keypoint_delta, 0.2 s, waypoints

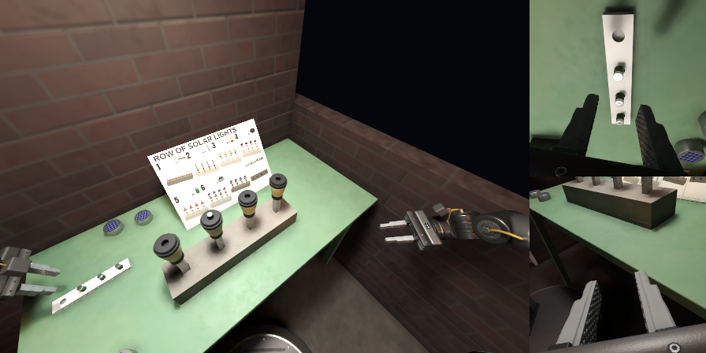R 391 562 302, -95 32 5, 2 -8 100, 35. L -562 551 158, 29 95 14, -42 0 91, 39. Base. Camera 661, 0 71 70, 100 0 0

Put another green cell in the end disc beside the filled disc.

R500501501501499499501499499 L495506495496501499500501500
